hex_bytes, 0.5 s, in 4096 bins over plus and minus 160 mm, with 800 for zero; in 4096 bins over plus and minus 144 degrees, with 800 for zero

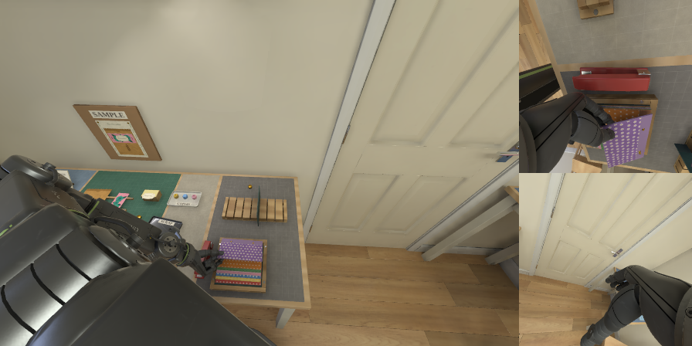R 527 195 -1, 0 100 0, 54 0 84, 81, tips 13 -10 103, 18 89 104, 3 90 105, -11 90 102, -24 88 86. L -132 671 265, 83 35 43, 12 -88 46, 0, tips 12 -33 105, 20 -46 106, 4 -47 106, -9 -36 47, -18 -35 43. Base. Head 33 46. Camera 739, 0 72 69, 100 0 0

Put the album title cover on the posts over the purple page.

7FB7FE80180080080000080080080080080080080080080080080080080080080082979D66D7FE8027FACF780886B8078027A87FD80679E80280480C85380181E836800800800800800
